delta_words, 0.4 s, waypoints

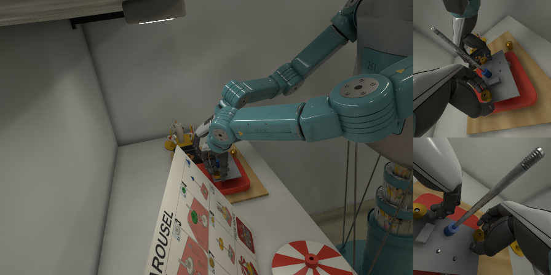R -48 459 816, 1 100 0, -99 1 16, 39, tips 14 20 124, 24 73 125, 6 73 126. L -26 459 694, 0 100 0, 51 0 -86, 35, tips 16 -22 124, 24 -72 125, 6 -73 125. Base. Camera 1338, -6 44 90, 99 13 0

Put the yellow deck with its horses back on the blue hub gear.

R left 1 up 30 away 22 tipaway 0 close 1t501500500i500500500m500500500 L left 6 up 30 near 12 ccw 2 open 1t499501500i500500500m500500500 B500500500
